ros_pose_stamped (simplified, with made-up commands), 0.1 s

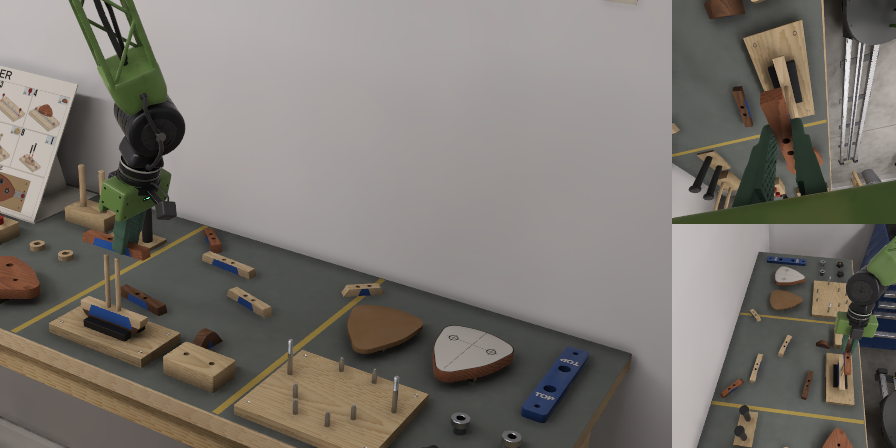R 644 102 165, -3 25 -97, -99 -11 0, 17. Base. Camera -347 -1028 883, 74 53 -41, 60 -80 4
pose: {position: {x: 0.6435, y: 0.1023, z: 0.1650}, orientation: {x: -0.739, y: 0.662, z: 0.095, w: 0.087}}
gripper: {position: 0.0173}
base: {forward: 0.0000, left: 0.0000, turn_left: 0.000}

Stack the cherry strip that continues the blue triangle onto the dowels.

pose: {position: {x: 0.6356, y: 0.1042, z: 0.1610}, orientation: {x: -0.739, y: 0.661, z: 0.097, w: 0.085}}
gripper: {position: 0.0000}
base: {forward: -0.0001, left: 0.0001, turn_left: 0.000}
